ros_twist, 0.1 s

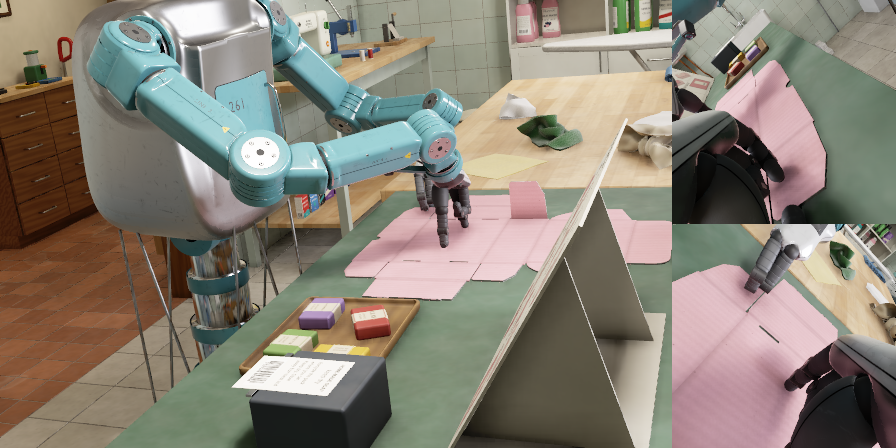R 505 0 15, 1 1 -100, 8 100 1, 62, tips 16 -7 124, 15 97 126, 6 44 72. L 407 161 -1, 1 -14 -99, -9 99 -14, 14, tips 18 -26 106, 17 -67 107, 6 -44 74. Base. Camera 933 -1423 501, -40 87 -29, 92 38 -13

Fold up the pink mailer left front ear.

right_twist: {linear: {x: 0.000, y: 0.000, z: 0.000}, angular: {x: 0.00, y: 0.00, z: 0.00}}
right_gripper: {position: 0.047}
right_thumb: {thumb_x: 0.005, thumb_y: 0.020, thumb_z: 0.000}
right_index: {index_x: 0.005, index_y: -0.020, index_z: 0.000}
right_middle: {middle_x: 0.000, middle_y: 0.000, middle_z: 0.000}
left_twist: {linear: {x: -0.003, y: -0.015, z: 0.003}, angular: {x: 0.00, y: 0.00, z: 0.00}}
left_gripper: {position: 0.015}
left_thumb: {thumb_x: 0.000, thumb_y: 0.000, thumb_z: 0.000}
left_index: {index_x: 0.000, index_y: 0.000, index_z: 0.000}
left_middle: {middle_x: 0.000, middle_y: 0.000, middle_z: 0.000}
cmd_vel: {linear: {x: 0.000, y: 0.000}, angular: {z: 0.00}}
